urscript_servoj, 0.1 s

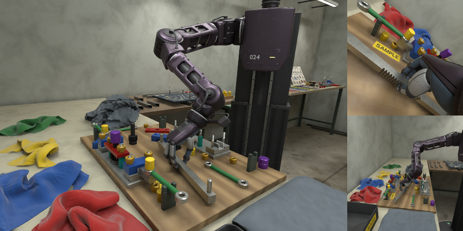R joints 79 30 -118 91 42 -76 127, 529 -163 43, 0 0 -100, 72 -69 0, 12, tips 13 26 104, 21 50 105, 5 50 105, -8 36 47, -18 35 43. Torso joints 729. Base. Camera 1037 41 319, -88 -39 -25, -41 91 3
servoj([1.3706, 0.5152, -2.0648, 1.5935, 0.7334, -1.3259, 2.2102])
rq_move(218)
set_thumb([0.013, 0.026, 0.104])
set_index([0.021, 0.050, 0.105])
set_middle([0.005, 0.050, 0.105])
set_ring([-0.008, 0.036, 0.047])
set_little([-0.018, 0.035, 0.043])
set_torso([0.729])
set_base([0.000, 0.000, 0.0000])

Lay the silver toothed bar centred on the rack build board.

servoj([1.3822, 0.5188, -2.0673, 1.6046, 0.7402, -1.3302, 2.2106])
rq_move(255)
set_thumb([0.015, 0.050, 0.095])
set_index([0.018, 0.038, 0.100])
set_middle([0.004, 0.038, 0.099])
set_ring([-0.009, 0.035, 0.047])
set_torso([0.730])
set_base([0.000, 0.000, -0.0002])
